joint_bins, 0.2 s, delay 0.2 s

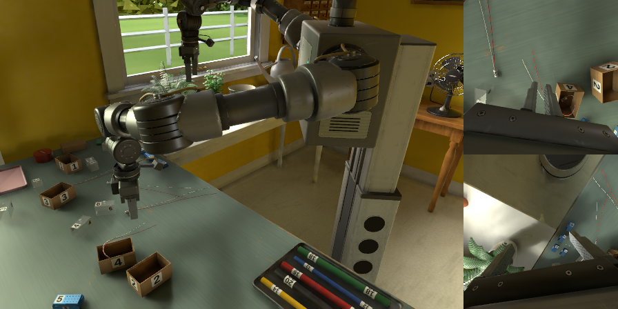R joints 128 41 -128 96 -76 26 139, 535 -374 341, 0 0 -100, 0 100 0, 110. L joints 81 22 -98 70 -77 -4 161, 594 214 88, 0 0 -100, -38 93 0, 15. Torso joints 782. Base. Camera 250 924 654, 8 -89 -46, -100 -9 1

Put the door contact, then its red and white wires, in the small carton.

128 128 128 128 128 129 128 255 106 124 166 116 111 99 134 34 127 128 128 128
